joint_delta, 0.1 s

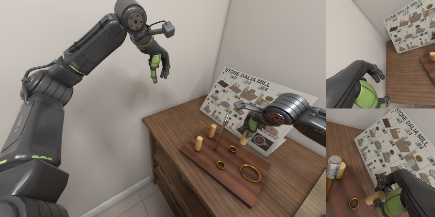R joints 89 28 -83 88 58 -74 57, 598 -83 130, 0 0 -100, 99 10 0, 15, tips 15 31 124, 24 61 125, 6 62 125, -10 43 56, -22 41 51. L joints 104 53 -66 93 79 -94 33, 524 280 325, 0 1 -100, -100 9 0, 40, tips 15 -19 124, 24 -74 125, 6 -74 125, -10 -40 66, -21 -39 59. Torso joints 361. Base. Head 28 36. Camera 101 42 526, 72 38 -58, 47 -89 0

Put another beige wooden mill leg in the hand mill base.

R501493500513495487519485t502521492i498489496m500489495r500500500l500500500 L500500500500500500499499t500500500i500500500m500500500r500500500l500500500 B500500500
